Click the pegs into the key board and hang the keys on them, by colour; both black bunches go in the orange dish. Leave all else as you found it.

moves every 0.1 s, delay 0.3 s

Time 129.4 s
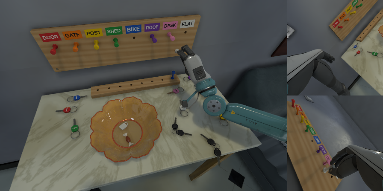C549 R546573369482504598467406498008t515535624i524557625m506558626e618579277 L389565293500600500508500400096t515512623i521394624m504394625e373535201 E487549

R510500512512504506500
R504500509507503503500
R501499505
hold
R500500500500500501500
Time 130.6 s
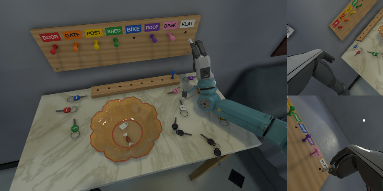C549 R555571376490479597478405477008t515534624i524557625m506558625e609584282 L389565293500600499508500400096t515512623i521394624m504394625e373535201 E487549

R497493509
R501495507
R501496506
R500498505
R498500504
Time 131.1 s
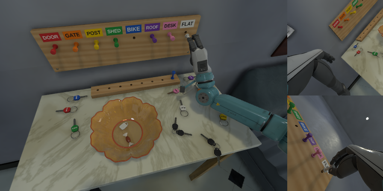C549 R551567380490482598477405480008t515534624i524557625m506558625e608583284 L389565293500600499508500400096t515512623i521394624m504394625e373535201 E487549

hold
hold
hold
R500500503t499513496i499496499
R499501504t499510497i499497499m500494497
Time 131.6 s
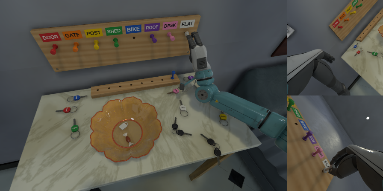C549 R551566383489482598477405480008t515534624i524557625m506558625e607583286 L389565293500600500508500400096t515512623i521394624m504394625e373535201 E487549

R499501504t500503499i500499500m500498499
Rt500499500i500501500m500501500
Rt501499500
Rt500498500i500502500m500502500
Rt500498500i500503500m500502500
